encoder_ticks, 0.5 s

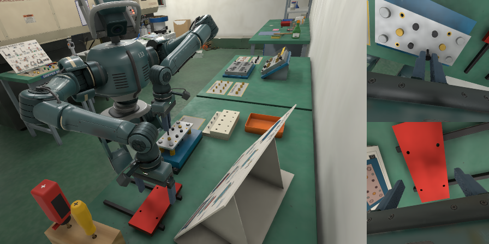R joints 99 32 -113 72 -76 76 -76, 564 -216 65, -1 0 -100, -92 -38 0, 100. L joints 117 8 -113 102 -65 68 113, 380 -26 131, 0 -1 -100, 49 -87 1, 11. Torso joints 353. Base. Camera 963 -400 565, -67 53 -52, 65 75 -9
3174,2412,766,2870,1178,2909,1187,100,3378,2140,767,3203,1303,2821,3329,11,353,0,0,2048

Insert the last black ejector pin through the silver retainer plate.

3174,2412,766,2870,1178,2909,1187,100,3351,2131,742,3207,1271,2788,3343,8,353,0,0,2048
